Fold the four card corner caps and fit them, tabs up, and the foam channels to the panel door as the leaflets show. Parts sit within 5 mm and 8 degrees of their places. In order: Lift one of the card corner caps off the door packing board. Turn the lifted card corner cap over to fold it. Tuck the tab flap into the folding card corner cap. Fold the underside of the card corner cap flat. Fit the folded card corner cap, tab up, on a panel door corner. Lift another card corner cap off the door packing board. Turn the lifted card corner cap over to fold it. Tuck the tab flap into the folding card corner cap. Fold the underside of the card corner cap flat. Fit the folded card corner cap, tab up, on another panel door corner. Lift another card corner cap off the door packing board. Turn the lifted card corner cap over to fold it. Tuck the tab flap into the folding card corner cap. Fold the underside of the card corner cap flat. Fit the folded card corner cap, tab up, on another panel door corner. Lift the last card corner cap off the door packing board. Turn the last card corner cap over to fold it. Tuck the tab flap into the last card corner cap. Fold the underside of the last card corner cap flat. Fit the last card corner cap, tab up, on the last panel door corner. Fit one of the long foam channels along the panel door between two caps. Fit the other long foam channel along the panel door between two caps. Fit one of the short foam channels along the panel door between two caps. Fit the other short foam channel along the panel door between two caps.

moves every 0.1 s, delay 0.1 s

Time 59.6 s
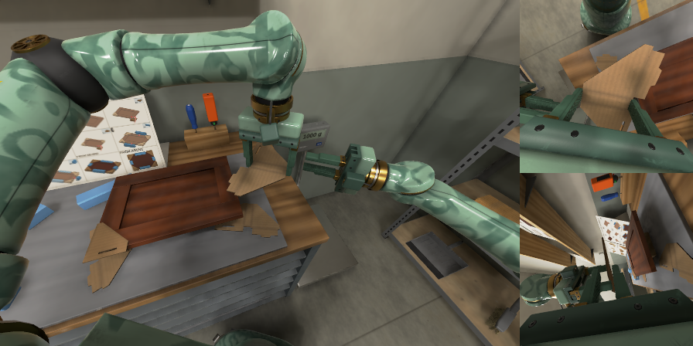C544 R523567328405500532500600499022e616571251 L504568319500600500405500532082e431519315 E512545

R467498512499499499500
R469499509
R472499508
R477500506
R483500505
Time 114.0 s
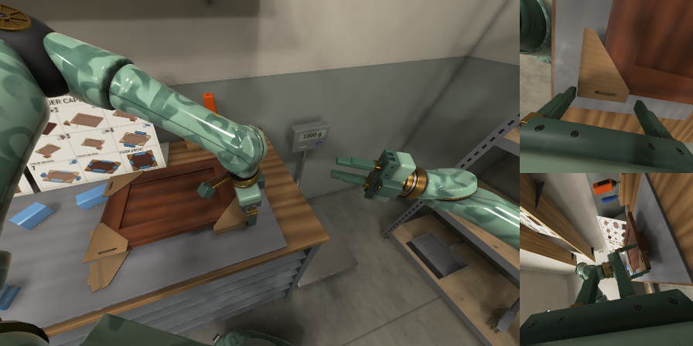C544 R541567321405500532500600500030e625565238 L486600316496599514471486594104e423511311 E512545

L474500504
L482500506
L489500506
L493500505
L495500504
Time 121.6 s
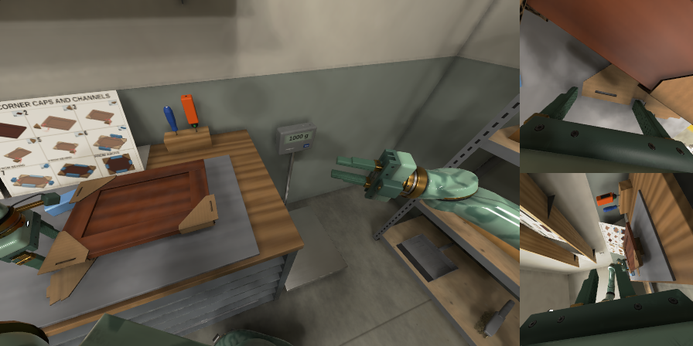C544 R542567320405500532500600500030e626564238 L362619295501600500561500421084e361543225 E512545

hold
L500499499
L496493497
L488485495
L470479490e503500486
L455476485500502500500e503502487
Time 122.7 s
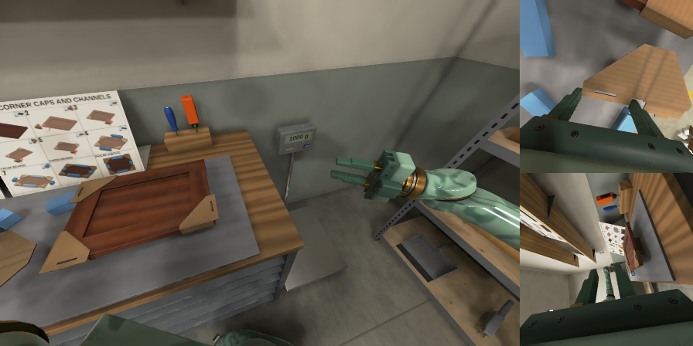C544 R542567321405500532500600500030e625564238 L345597289501600502526501403084e363542218 E512545

L536487512499553500500e498504508
L540492513500554500500e498507510
L541493514500553500500e497506514
L541492514500553500500e497506516
L541493513500553499500e496505517
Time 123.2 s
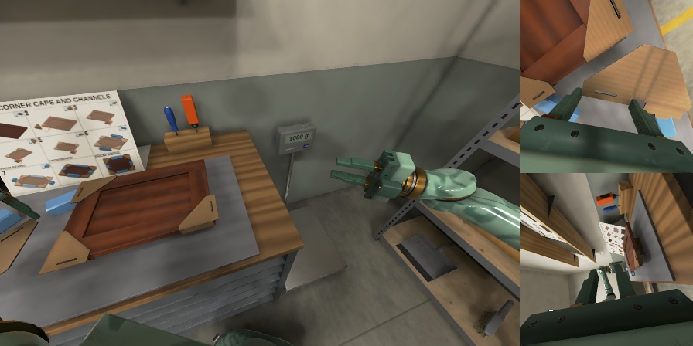C544 R542568321405500532500600500030e625565238 L364591296500600501437501423084e362546224 E512545

L541494513500552499500e497505519
L540492514500552500500e497501524
L540494513500553500500e496501527
L540492514500552500500e498499528
L540493513500552500500e499496531
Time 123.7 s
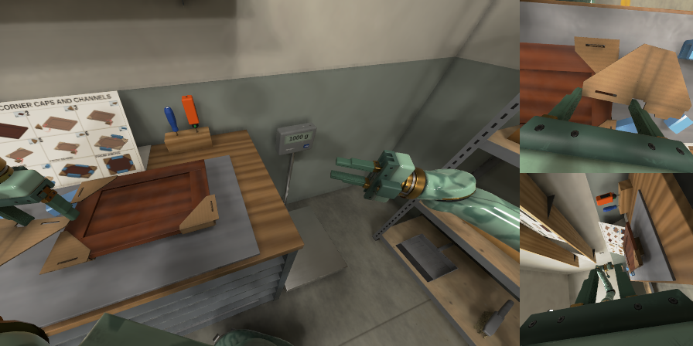C544 R542567321405500532500600500030e626564238 L385587302500600500400500507084e360546236 E512545

L539493512500552499500e500496531
L540493513500553499500e501493534
L541493514501553500500e503490536
L540493513501551500500
L540492513501552499500
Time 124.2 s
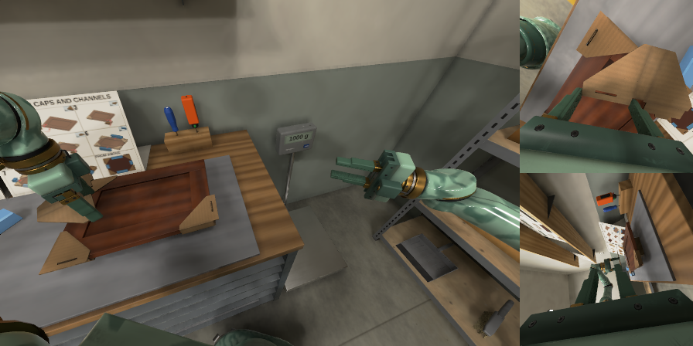C544 R542568321405500532500600500030e626565238 L406584308500600500448500585084e361541254 E512545

L540492513500552499500
L540493513500553500500
L539493513500552500500
L539492513501552499500e517484537
L539492513501552499500e520484537
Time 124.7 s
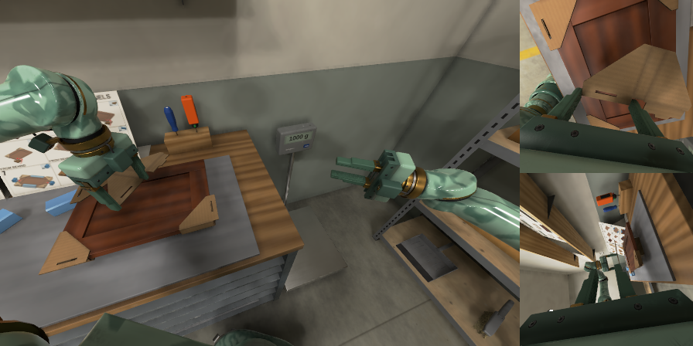C544 R542568321405500532500600500030e625564238 L426580315499600500539501592084e369533275 E512545

L540492513501552499500e523486536
L540493513500552499500e525489535
L539493513500552499500e527493533
L540493513501552499500
L539492513501551499500
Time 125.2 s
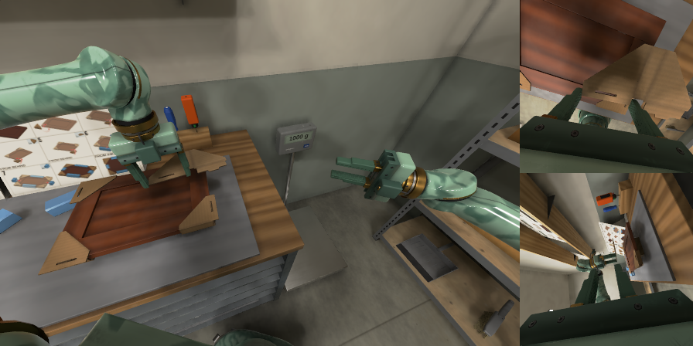C544 R542567320405500532500600500030e626564238 L447576321500600500598500522084e383527293 E512545

L540492513501553499500
L539493513501552500500
L540493513501552500500
L540493513500552499500
L539493513500552499500
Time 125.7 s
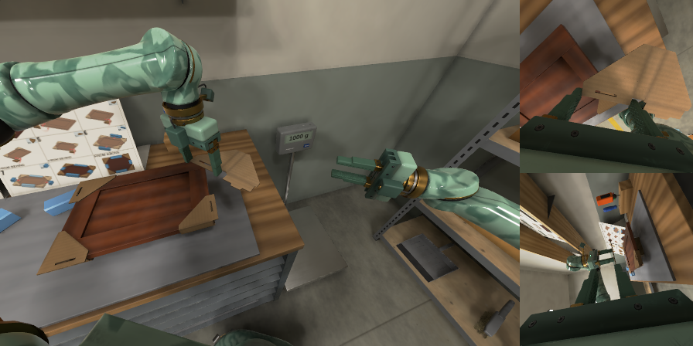C544 R542567320405500532500600500030e626564238 L468572327499600500574500433084e402529308 E512545

R497499500 L538493513501552499500
R484499504 L539493513501552499500
R469499508 L538493513501551500500
R460500511 L532494512500543500500
R462499511 L524496509500533500500
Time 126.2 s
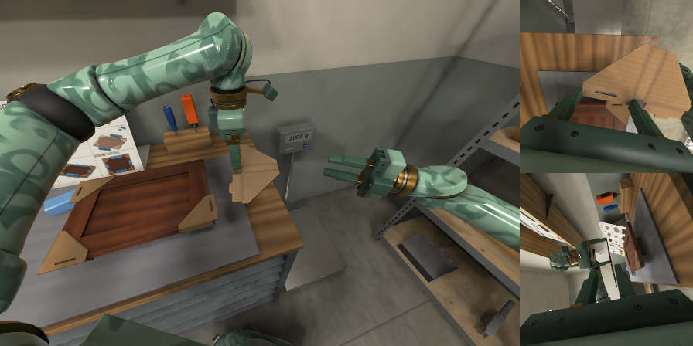C544 R533567323405500532500600500030e622566245 L488568334500600500491500400084e423534316 E512545

R476499506 L513498505501518499500
L505499502501507499500
hold
hold
R500500500
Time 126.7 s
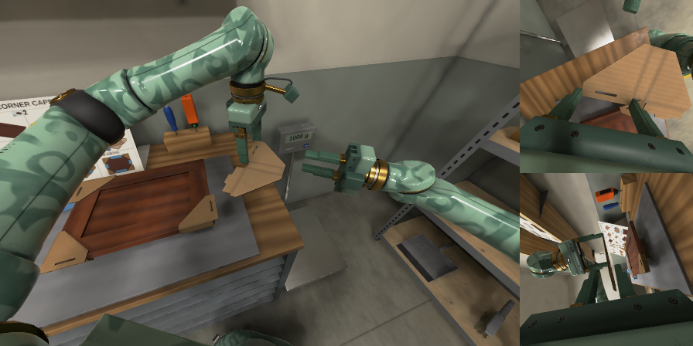C544 R525566325405500532500600500030e619567249 L494567336500600500468500405084e427535317 E512545

hold
hold
hold
R490500503500499500492
R479501507
R470501511
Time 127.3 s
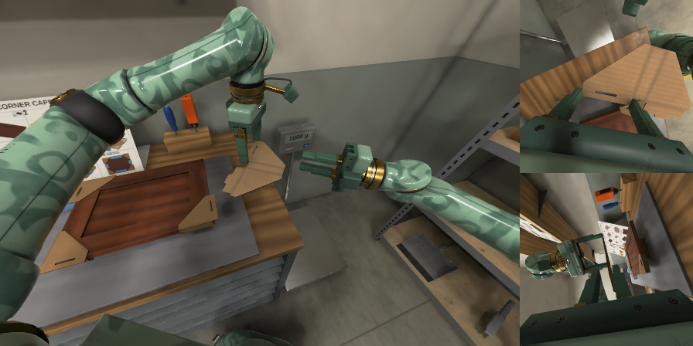C544 R521567327405500531500600500022e617568253 L493567336500600500468500405084e427535317 E512545

R468500511501500499500
R470500509
R473500508
R478499507
R484499505
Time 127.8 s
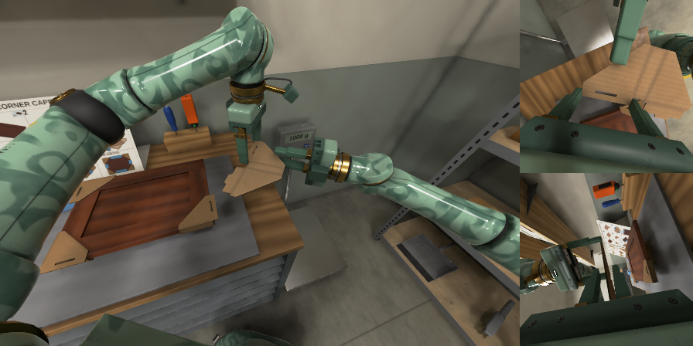C544 R506567332405500531501600501022e608568263 L493567336500600500468500405084e427535316 E512545

R490500502
R496500500500501500478
hold
hold
hold
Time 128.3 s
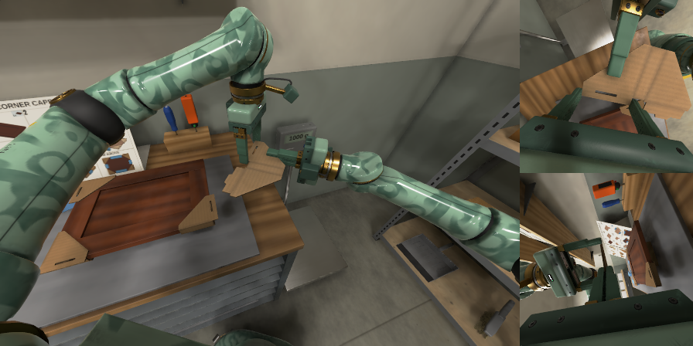C544 R504567333405500531500600501002e607568264 L493568336501600500468500405084e427535316 E512545

L499499499500500501514
hold
hold
hold
R500499499 L500497500
